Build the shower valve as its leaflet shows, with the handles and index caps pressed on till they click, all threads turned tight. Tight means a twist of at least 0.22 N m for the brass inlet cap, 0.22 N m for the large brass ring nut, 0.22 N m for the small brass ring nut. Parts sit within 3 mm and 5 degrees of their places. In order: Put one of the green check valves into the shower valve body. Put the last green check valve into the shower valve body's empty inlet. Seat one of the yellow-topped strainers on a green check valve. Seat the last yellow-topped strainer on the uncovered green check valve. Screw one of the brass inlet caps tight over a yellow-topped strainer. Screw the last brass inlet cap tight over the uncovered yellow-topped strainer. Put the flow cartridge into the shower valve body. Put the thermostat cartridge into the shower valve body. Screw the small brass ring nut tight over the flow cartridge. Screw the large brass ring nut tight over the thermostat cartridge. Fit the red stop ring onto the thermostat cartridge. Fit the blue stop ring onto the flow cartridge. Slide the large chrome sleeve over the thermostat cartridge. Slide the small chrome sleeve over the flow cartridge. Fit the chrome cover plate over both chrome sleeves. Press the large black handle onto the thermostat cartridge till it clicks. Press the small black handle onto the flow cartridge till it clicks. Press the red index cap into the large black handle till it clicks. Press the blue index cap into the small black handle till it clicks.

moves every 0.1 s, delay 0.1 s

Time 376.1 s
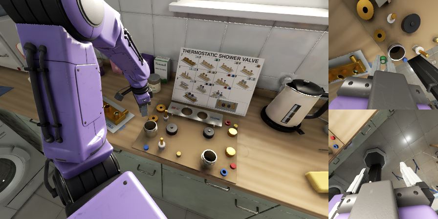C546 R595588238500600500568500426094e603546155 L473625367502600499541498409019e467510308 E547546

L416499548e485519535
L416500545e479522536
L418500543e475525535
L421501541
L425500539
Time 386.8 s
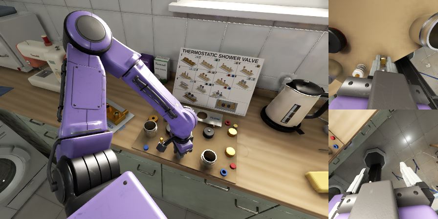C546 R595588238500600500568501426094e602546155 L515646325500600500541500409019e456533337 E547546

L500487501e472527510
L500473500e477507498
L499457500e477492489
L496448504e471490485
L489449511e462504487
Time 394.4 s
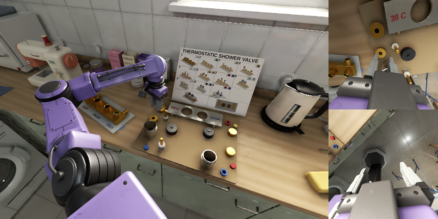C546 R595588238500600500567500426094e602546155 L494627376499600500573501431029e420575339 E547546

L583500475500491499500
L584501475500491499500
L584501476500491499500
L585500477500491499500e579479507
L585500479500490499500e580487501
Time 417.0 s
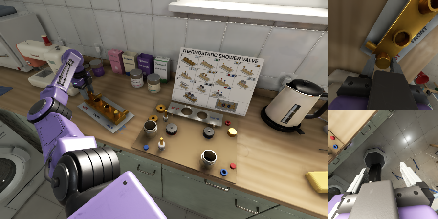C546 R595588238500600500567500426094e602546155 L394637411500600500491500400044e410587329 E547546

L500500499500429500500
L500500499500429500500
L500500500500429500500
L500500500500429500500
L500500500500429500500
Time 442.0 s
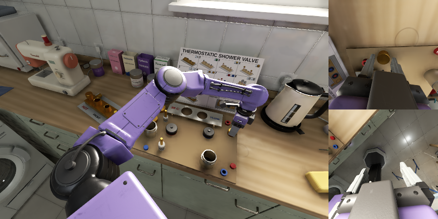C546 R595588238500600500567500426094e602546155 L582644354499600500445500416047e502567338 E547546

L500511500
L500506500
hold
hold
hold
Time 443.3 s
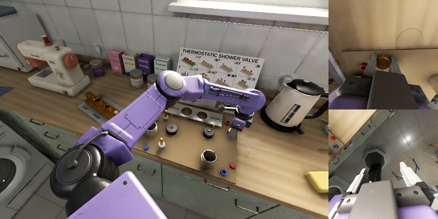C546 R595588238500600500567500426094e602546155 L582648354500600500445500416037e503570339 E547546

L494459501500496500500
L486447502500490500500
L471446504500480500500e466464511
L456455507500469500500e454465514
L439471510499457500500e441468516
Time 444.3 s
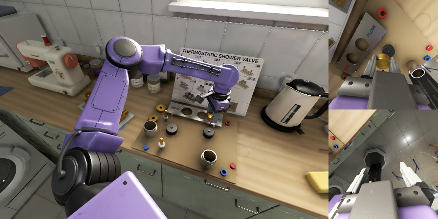C546 R595588238500600500567500426094e602546155 L550626359501600501523501403037e469548346 E547546

L416500512499440501500e423504491
L417501512499440501500
L421501511499442501500
L425501510499446501500e427552484
L432501508499451501500e434586484
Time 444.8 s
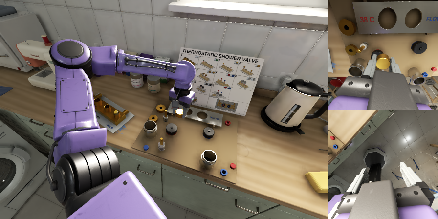C546 R595588238500600500568501426094e602546155 L515625365501600501589499455037e436550342 E547546

L440502507499455501500e450613482
L445502508499458501500e466602476
L440502510500455502500e474575469
L428501512500449502500e471549460
L419500512500443502500e468528456
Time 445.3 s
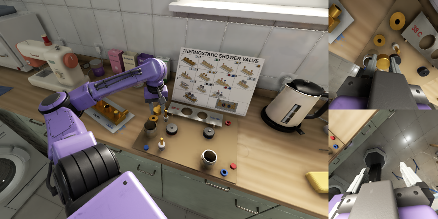C546 R595588238500600500567500426094e602546155 L490626368502600499598498519037e415589333 E547546

L414500513500440502500e465509454
L415501513499441502500e466491457
L419500513499443502500e469478461
L430502511500450502500e474476465
L443506509500459502500
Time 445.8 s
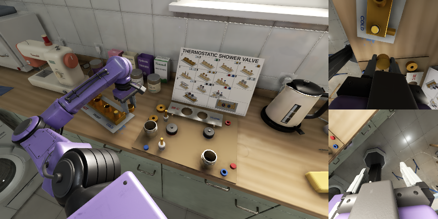C546 R595588238500600500567500426094e603546155 L456626374502600499553500585037e401594315 E547546

L461511506500472501500
L477516504500483501500
L489514502
L496509501
hold
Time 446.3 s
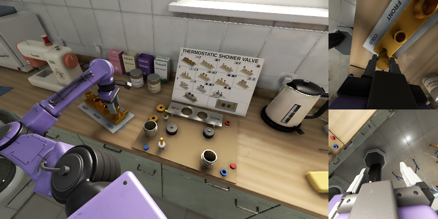C546 R595588238500600500567500426094e602546155 L440631377500600500515500599037e396591307 E547546

hold
hold
hold
L500501500
L499503500
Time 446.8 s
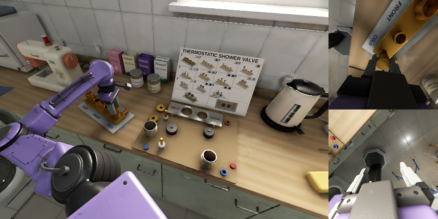C546 R595588238500600500568500426094e602546155 L440632377500600500514500599037e396591307 E547546

L499508500
L500511500
L500512500
L500511500
hold
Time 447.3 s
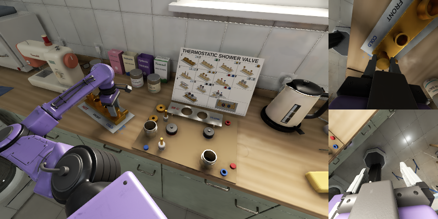C546 R595588238500600500568500426094e602546155 L440635377500600500514500599037e396592306 E547546

hold
hold
hold
L500500500500525500500e502508500
L500500500500549500500
L500500500500569500500e506520500
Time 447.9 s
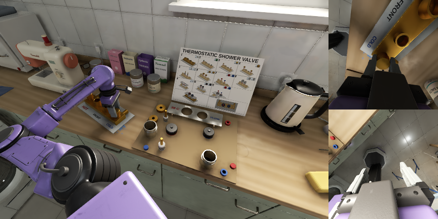C546 R595588238500600500567500426094e602546155 L439637377500600500519500598037e396593306 E547546

L501500500500575500500
L501500500500577500500e508522501
L501500500500577500500
L501500500500577500500e510522502
L501500500500576500500
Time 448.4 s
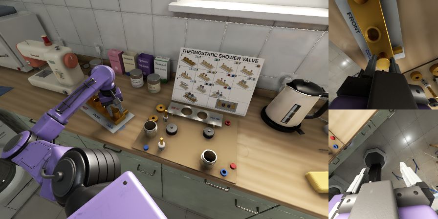C546 R595588238500600500568500426094e602546155 L440637377500600500595500532037e399601306 E547546

L501500499500576500500
L501500499500577500500e503506500
L501500499500577500500e500500500
L500500499499577500500
L500500499499577500500e500501500
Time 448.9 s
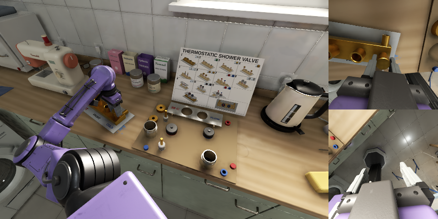C546 R595588238500600500568500426094e602546155 L440637377500600500570500429037e401606306 E547546

L500500499500577500500e500500499
L500500499499576500500e498497499
L500500499499576500500e499498500
L500500499499577500500e499500499
L499500499500577500500e499499499
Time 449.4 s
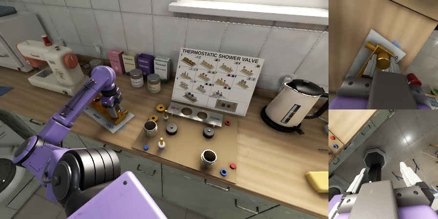C546 R595588238500600500568500426094e602546155 L440637377500600500467500405037e401607306 E547546

L499500499499577500500e499498500
L499500499499576500500e498497499
L499500499500577500500e500500500
L499500500500577500500e500500500
L499500500500577500500e500501500
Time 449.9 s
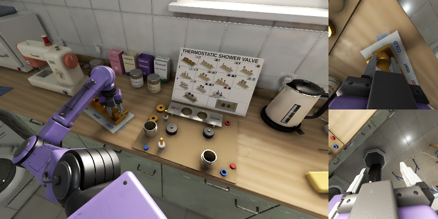C546 R595588238500600500568500426094e602546155 L440637376500600500401500488037e401606306 E547546

L499500500500569500500
L500500500500529500500
L500500500500483500510
L500500500500448500507
L501500500500434500500
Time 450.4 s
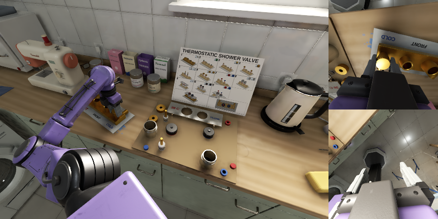C546 R595588238500600500567500426094e602546155 L440637376500600500415500553047e401606306 E547546

L501500500500430500500e492480499
L501500500500429500500
L500500500500429500500
L500500500500429500500e494482500
L500500500500429500500
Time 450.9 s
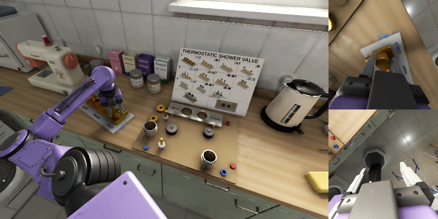C546 R595588238500600500567500426094e602546155 L440637376500600500409500458044e397597306 E547546

L501500500500429500500
L501500500500429500500e497485501
L500500501500429500500
L500500500500429500500
L500499500500429500500
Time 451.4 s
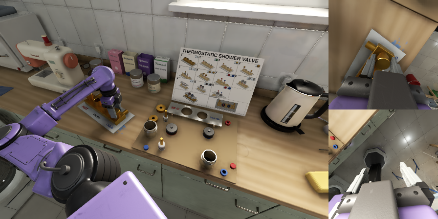C546 R595588238500600500567500426094e602546155 L440637377500600500490500400044e395590306 E547546

L500499500500429500500e498485501
L500499500500430500500
L500500500500430500500
L500500500500429500500
L500500500500429500500e500487502
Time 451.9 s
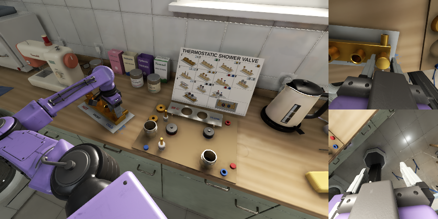C546 R595588238500600500567500426094e602546155 L440637377500600500580500440044e394583306 E547546

L500500500500429500500
L499500500500429500500
L499500500500429500500
L500500500500429500500
L500500500500433500500e500488500
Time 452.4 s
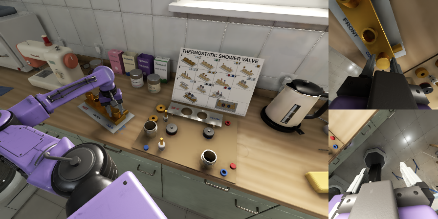C546 R595588238500600500568500426094e602546155 L440637377499600500592501539044e394577306 E547546

L500500500500452500500
hold
hold
hold
hold
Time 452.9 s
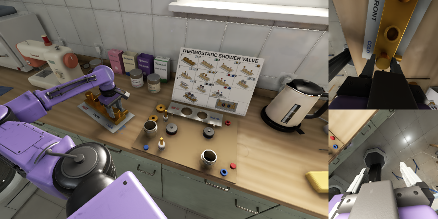C546 R595588238500600500567500426094e602546155 L440637377500600500552501585044e394574307 E547546

L500500499500523500482
L500500499500546499500
L500500500500564499500
L500500499500569499500e500517498
L500500499500570500500
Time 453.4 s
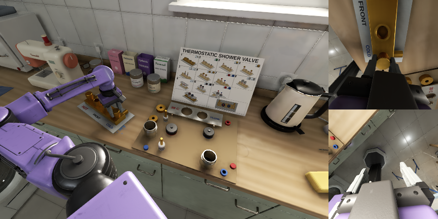C546 R595588238500600500568500426094e602546155 L440637377500600500581500558037e394576306 E547546

L500500499500571500500
L500500499500571499500
L500500499500571499500
L500500499500571499500e501516499
L500500499500571499500
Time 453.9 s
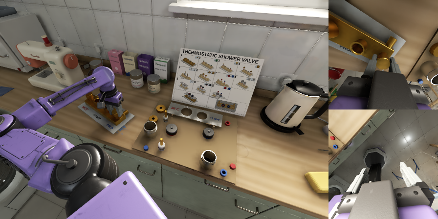C546 R595588238500600500567500426094e602547155 L440638377500600500592500461037e394583306 E547546

L500500499500571500500
L500500499499571500500e502517499
L500500499499571500500
L500500499499571500500
L500500500499571500500
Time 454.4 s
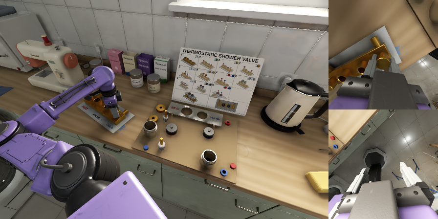C546 R595588238500600500567500426094e602546155 L440637377500600500513500401037e395589306 E547546

L500500500499571500500e505517502
L500500500499571500500
L500500500499571500500
L500500500500571500500e506517501
L500500500500571500500
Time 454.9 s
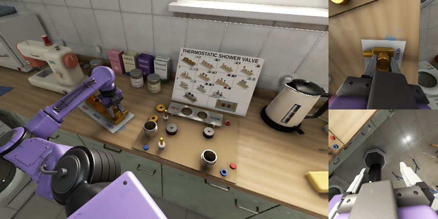C546 R595588238500600500568500426094e602546155 L440637377500600500422500438037e397596306 E547546

L500500500500571500500e507520500
L500500500500571500500
L500500500500571500500e509521501
L500500500500564500500
L500500500500525500500
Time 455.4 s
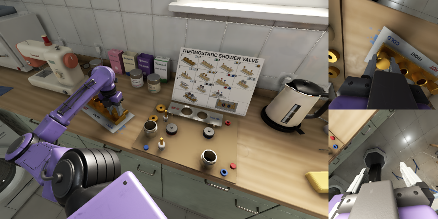C546 R595588238500600500567500426094e602546155 L440637377500600500406500535037e400603306 E547546

L500500500500481500510e498495500
L500500500500447500507
L500500500500433500500
L500500500500429500500e492481499
L500499500500429500500
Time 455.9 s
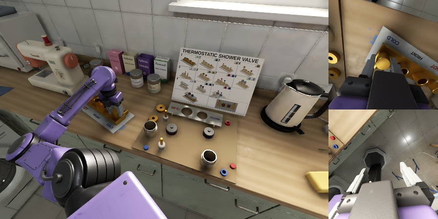C546 R595588238500600500568500426094e602546155 L440637377500600500402500518044e399602306 E547546

L500499500500429500500
L500500500500429500500e495483500
L500500500500429501500
L500500500500429501500
L500500500500430501500e496485500
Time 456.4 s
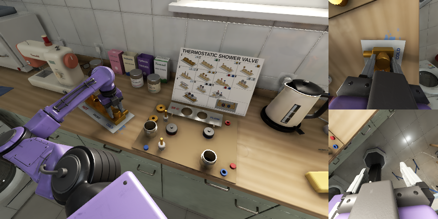C546 R595588238500600500567500426094e602546155 L440638377500600500434500425044e396594306 E547546

L500500500500429500500
L500500500500429500500
L500499500500429500500
L500500500500429500500e498487500
L501499500500429500500
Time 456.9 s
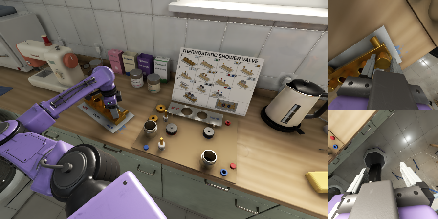C546 R595588238500600500567500426094e602546155 L440637377500600500531500405044e395587306 E547546

L501500500500429500500
L500500500500430500500
L500500499500430500500
L500500499500429500500e499487500
L500499500500429500500
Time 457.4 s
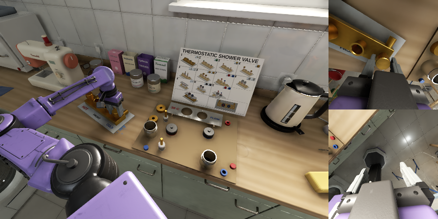C546 R595588238500600500567500426094e602546155 L440638377500600500597500478044e394581306 E547546

L500500500500429500500
L500500500500429500500
L500500500500433500500
L500500500500452500500e500493500
L500499500500474500500
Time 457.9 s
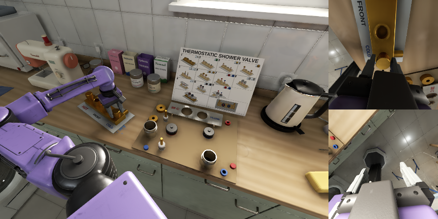C546 R595588238500600500567500426094e602546155 L440637377500600500570500572044e394575307 E547546

hold
hold
hold
hold
L500500500500523500482
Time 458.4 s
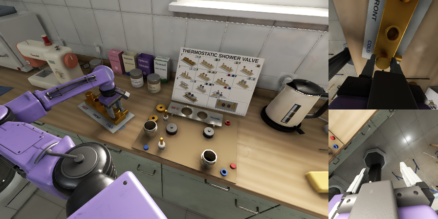C546 R595587238500600500567500426094e602546155 L440637377500600500551500586044e394574307 E547546

L500500500500546500500
L500500500500564500500
L500500500500570500500
L500500500500571500500e499516497
L500500500500571500500
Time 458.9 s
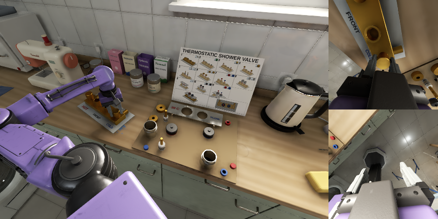C546 R595587238500600500568500426094e602546155 L440637377500600500595500531037e394577307 E547546

L500500500500571500500
L500500500500571499500
L500500500500571499500e501515499
L500500500500571499500
L500500500500571499500
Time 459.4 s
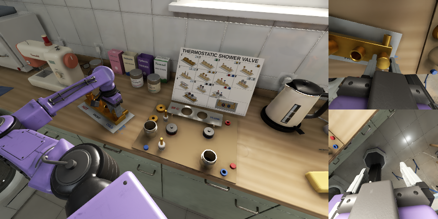C546 R595588238500600500568500426094e602546155 L440637377500600500576500435037e394583306 E547546

L500500500500571500500e503517500
L500500500500571500500
L500500500500571500500
L500500500499571500500e504517501
L500500500499571500500
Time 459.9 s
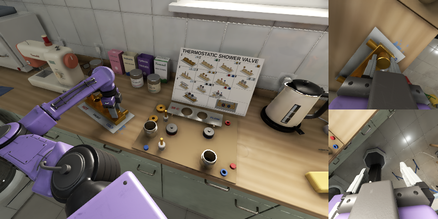C546 R595588238500600500567500426094e602546155 L440638377500600500482500402037e395590306 E547546

L500500500499571500500
L500500499499571500500
L500500499499571500500e506518501
L500500499499571500500
L500500499500571500500
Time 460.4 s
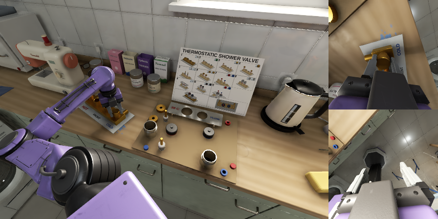C546 R595588238500600500567500426094e602546155 L440637377500600500406500465037e397597305 E547546

L500500499500571500500e508519501
L500500499500571500500
L500500499500564500500
L500500499500525500500e504507501
L500500499500481500510
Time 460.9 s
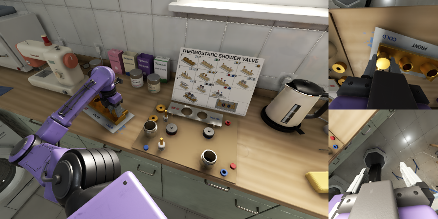C546 R595588238500600500567500426094e602546155 L440637377500600500419500559037e400605306 E547546

L500500499500447500507
L500500500500433500500e492482500
L500500501500429500500
L500500500500429500500
L500500500500429500500e494482500
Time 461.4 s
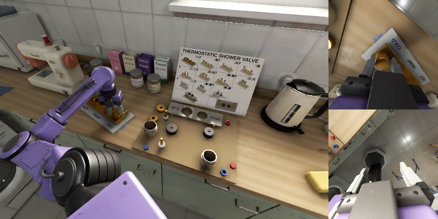C546 R595588238500600500568500426094e602546155 L440637377500600500401500487044e398600306 E547546

L500500500500429500500
L500500500500429500500
L500500500500429500500e496484500
L501500500500429500500
L500499500500429500500
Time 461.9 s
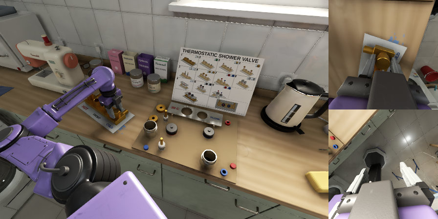C546 R595588238500600500567500426094e602546155 L440638377500600500460500408044e396592306 E547546

L500499500500429500500e497485500
L500499500500429500500
L500500500500429500500
L500500500500429500500
L500500500500429500500e499488501
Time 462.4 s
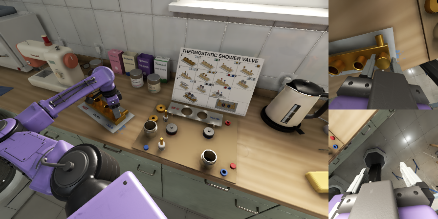C546 R595588238500600500568500426094e602546155 L440638377500600500559500419044e395586306 E547546

L500500500500430500500
L500500500500430500500
L500500499500429500500
L500500500500429500500
L500500500500429500500
